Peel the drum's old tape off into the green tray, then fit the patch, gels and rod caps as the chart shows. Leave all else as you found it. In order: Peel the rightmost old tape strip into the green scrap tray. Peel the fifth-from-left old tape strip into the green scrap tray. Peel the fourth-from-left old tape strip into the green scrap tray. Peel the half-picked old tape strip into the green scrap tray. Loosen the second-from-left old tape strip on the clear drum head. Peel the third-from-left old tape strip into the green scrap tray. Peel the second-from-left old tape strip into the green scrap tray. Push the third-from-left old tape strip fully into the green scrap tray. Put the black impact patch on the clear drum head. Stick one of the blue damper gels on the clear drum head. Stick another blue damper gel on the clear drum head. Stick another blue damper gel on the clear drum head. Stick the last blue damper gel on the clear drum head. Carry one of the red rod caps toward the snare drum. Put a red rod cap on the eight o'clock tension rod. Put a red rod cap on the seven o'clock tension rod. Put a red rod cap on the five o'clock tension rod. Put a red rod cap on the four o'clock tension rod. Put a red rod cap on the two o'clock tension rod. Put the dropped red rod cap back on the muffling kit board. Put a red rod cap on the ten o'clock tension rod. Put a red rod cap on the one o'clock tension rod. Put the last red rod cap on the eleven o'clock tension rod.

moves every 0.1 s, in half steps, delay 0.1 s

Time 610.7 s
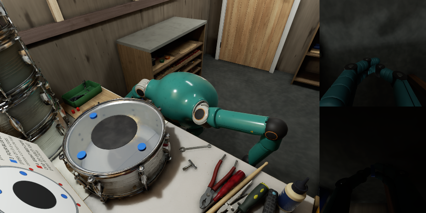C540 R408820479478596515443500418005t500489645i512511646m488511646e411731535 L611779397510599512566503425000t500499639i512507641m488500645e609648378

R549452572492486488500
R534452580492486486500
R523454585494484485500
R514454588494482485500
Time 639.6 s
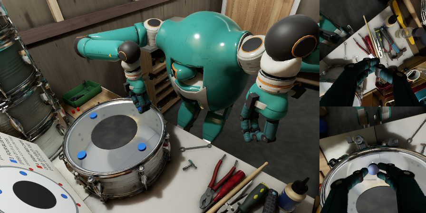C540 R474620391500600500566500425020t500481645i512519646m488517646e417571439 L552593324500600500520500402000t500499639i512507641m488500645e624550334

hold
hold
hold
Rt500503499i500498499m500497499
Rt500501500i500499500m500499500
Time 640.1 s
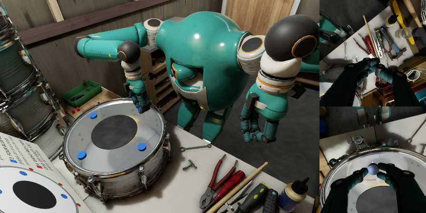C540 R474620391500600500566500425020t500481645i512519646m488517646e417571439 L552593324500600500520500402000t500499639i512507641m488500645e624550334

Rt500499500i500501500m500501500
Rt500497500i500503500m500503500
Rt500496500i500504500m500504500
Rt500494500i500505500m500506500
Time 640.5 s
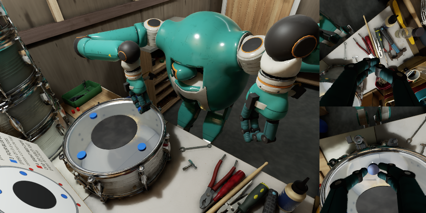C540 R474620391500600500566500425023t500479645i512521646m488519646e417571439 L552593324500600500520500402000t500499639i512507641m488500645e624550334

Rt500494500i500503500
Rt500494500
Rm500502500
hold
